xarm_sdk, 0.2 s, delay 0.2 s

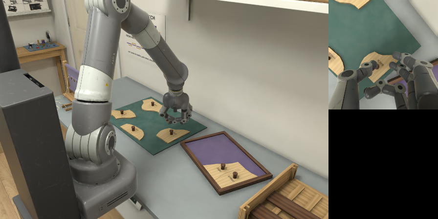R 548 147 80, 22 20 -96, 68 -73 1, 32, tips 0 -29 176, 30 33 178, 0 27 178, -30 -25 119. Camera -224 -632 733, 59 65 -48, 74 -67 -1
arm.set_servo_cartesian([548.4, 146.8, 79.7, 179.6, -17.0, 43.0])
arm.set_gripper_position(179)
arm.move_thumb(0.0, -28.9, 175.7)
arm.move_index(30.3, 32.5, 178.2)
arm.move_middle(0.0, 26.5, 178.0)
arm.move_ring(-30.3, -25.4, 119.3)

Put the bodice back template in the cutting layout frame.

arm.set_servo_cartesian([536.7, 148.5, 77.2, 179.7, -16.8, 70.7])
arm.set_gripper_position(178)
arm.move_thumb(0.0, -29.5, 175.8)
arm.move_index(30.3, 32.5, 178.4)
arm.move_middle(0.0, 26.3, 177.7)
arm.move_ring(-30.3, -25.7, 118.5)
